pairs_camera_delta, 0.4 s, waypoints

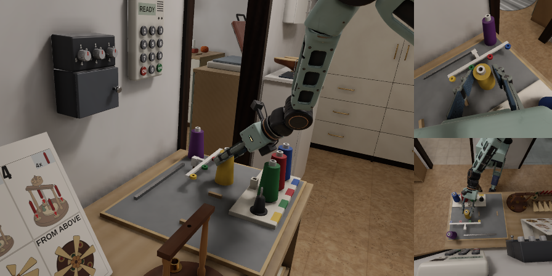R 61 55 1007, -56 42 71, 70 -21 68, 54. Base. Camera 499, 8 -93 -35

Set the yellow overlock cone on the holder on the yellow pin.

rotation rx=+0.1 ry=+0.0 rz=+0.0 grip=-19
